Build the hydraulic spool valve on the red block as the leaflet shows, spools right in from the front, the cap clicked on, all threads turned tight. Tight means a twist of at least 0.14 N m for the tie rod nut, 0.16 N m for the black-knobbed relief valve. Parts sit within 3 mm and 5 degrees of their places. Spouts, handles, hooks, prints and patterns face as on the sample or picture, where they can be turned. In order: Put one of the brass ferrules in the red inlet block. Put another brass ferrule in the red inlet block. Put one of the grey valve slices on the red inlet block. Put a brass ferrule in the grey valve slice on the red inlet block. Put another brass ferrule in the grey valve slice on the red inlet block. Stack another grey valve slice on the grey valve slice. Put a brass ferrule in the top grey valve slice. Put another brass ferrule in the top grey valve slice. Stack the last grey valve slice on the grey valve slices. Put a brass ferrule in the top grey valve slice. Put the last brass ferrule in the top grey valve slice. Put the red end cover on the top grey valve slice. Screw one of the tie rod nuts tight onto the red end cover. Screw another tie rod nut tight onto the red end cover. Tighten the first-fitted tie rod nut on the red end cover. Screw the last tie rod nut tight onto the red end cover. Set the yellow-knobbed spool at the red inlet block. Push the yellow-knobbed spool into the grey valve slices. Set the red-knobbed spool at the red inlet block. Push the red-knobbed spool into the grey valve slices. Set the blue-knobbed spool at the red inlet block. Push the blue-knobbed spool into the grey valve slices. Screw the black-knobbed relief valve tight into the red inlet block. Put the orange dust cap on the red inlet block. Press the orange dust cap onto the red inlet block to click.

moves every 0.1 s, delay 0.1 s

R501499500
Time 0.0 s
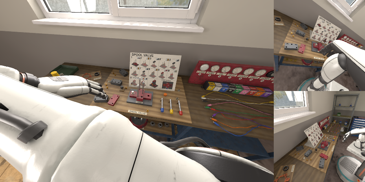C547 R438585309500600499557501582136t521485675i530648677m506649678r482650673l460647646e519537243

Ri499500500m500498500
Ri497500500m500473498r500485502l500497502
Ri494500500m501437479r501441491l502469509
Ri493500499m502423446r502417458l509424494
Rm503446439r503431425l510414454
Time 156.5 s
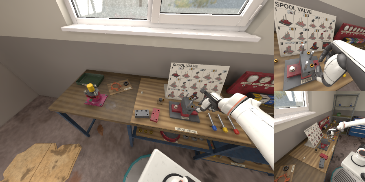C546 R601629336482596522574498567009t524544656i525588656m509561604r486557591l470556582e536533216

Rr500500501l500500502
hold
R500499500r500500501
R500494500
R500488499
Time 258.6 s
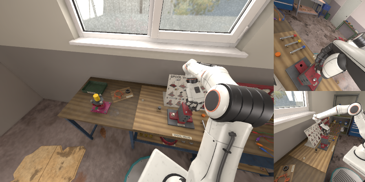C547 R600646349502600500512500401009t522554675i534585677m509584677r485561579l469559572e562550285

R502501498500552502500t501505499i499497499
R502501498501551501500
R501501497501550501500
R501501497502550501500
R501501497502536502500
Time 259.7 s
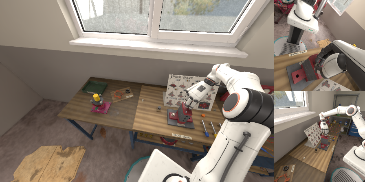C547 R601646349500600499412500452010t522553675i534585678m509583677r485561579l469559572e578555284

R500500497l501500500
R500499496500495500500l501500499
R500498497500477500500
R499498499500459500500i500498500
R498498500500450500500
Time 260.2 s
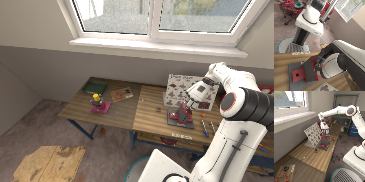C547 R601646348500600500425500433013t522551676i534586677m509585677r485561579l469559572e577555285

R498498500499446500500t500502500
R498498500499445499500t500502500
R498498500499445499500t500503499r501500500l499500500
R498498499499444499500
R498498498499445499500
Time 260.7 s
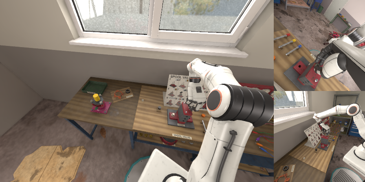C547 R601645349499600501517501401011t523552676i534584677m509585677r486561579l468559572e565552286

R498498498499445499500t499502499
R498498498499445499500r499500500l501500500
R499499498500445499500
R499500497501445499500t498501500
R498500497501447499500
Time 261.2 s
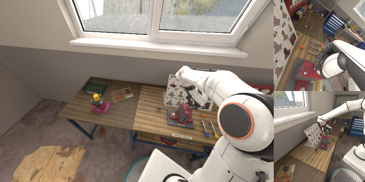C547 R600645349499600500593500464010t523553675i534584677m509585677r486561579l468559572e553538266

R499500496500449500500
R500501497501454500500
R500501497501459500500
R499501497501463500500t498496501i500501501m500500501r500498507l502498506
R501500497502474500500i500497501m500501501r500496515l502496513
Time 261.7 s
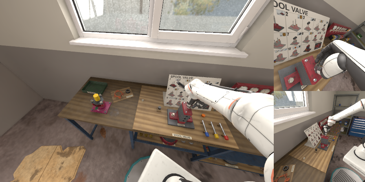C547 R600646348500600499588501548011t523552675i534584677m509585677r486561579l468559572e550532243

R501500498
R500500499t501509498i499496498m500496498r500499506l501499505
Rt503524492i498490495m499489495r500501497l501501498
R500500499500513500500t504534486i497485493m499484492r500500496l501501496
R501499500500529500500t503525491i498489496m499488495r500500496l501501496
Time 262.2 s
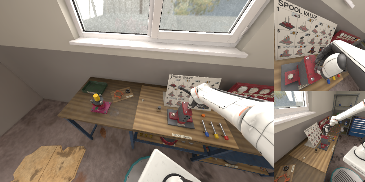C547 R600646348500600500580500560007t522554675i533581677m509583677r486558591l470556582e549531238

R501499501500539500500t502525490i498489496m499488494r500500496l501501496
R501499501500544500500t502528488i497487495m499486494r500501496
R502499500500548500500t502531486i497486494m500485493r500501496l500501497
R502499500499551500500m500486493r500501496l500501497
R502499500499554500500t501532486i497486494m500485493r500501496l500501497
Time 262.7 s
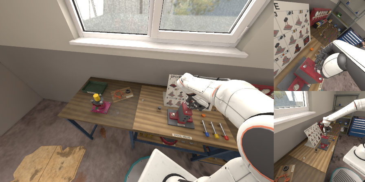C547 R600646348500600501599500485005t523555675i533580677m508582677r486558585l470557576e551534254

R503500499499555500500t501530487i497486495r500501496l500501497
R503500498500556500500t501528488i497487495m499485493
R503503498500556501500t504524490i498491496m499487493r499502498l500501498
R502505499499555501500t504516494i498494498m499490495r499502498
R502505498499555502500t504513495i499495498m500492496
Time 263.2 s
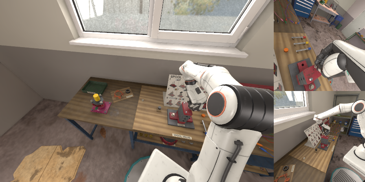C547 R600645349501600501538500407000t520563672i533576675m508580676r486560580l469559572e558546280

R502505497500555502500t503512495i499496498r500501499
R502505497501556501500t503510496i499496499m500493497
R502506497501555501500t503509497i499497499m500494497
R502506497501553501500
R502506496501551502500t503508497
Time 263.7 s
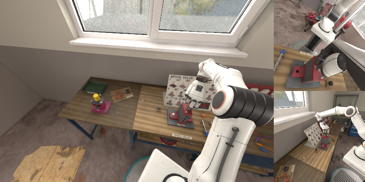C547 R601645349502600500440501420000t521564672i533576675m508580676r486561579l469559572e573556288

R501506497501538502500t502505498i499498500m500495498r500500501l501500501
R501505497501517501500t502496501i500503501m501500499r500500505l502497504
Rt501486504i501508502m501505501r500497511l502496508
Rt501484504i501510502m501506501r500498507l501497511
Rt501481505i501509502m500506502r500499504
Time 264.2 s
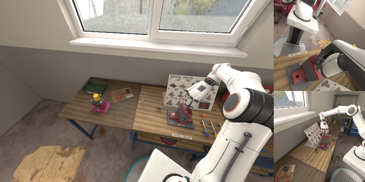C547 R601645349501600499412500453000t520562672i533581677m509583676r486559587l470556578e578554283

Rt501479505i500504501r500500503
Rt501478506i500500501m500501501
R501504499500499501500t501487503i500499500r500500503
R500498499500487501500t500502500r500499502
R499497499500467500500t500507499r500499502
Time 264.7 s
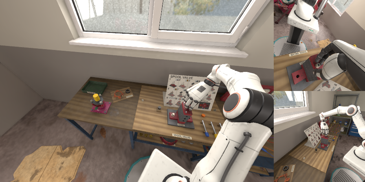C547 R601646348500600499413500450026t522539678i534586678m509587678r486558592l470555584e578554283

R498498500500453500500
R498498501500447500500t500504499m500499499
R498498500499445499500
R498498499499445499500
R498498499499445499500
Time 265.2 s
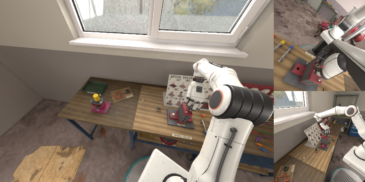C547 R601646348500600501486501401018t522547677i534586678m509586677r486557593l470555584e569554288

R499497499499444499500
R498497499499444499500
R499497499500445499500
R499498498500445499500
R499499498500444499500
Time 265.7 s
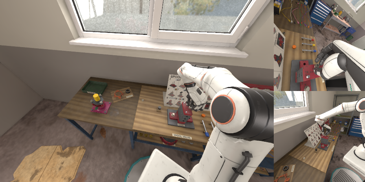C547 R600646349499600500578501437018t522547677i534586678m509586677r486557593l470555584e556542274

R498500498500446499500
R498500497501448499500
R499499497501451500500
R499499497501455500500
R499499498501460500500
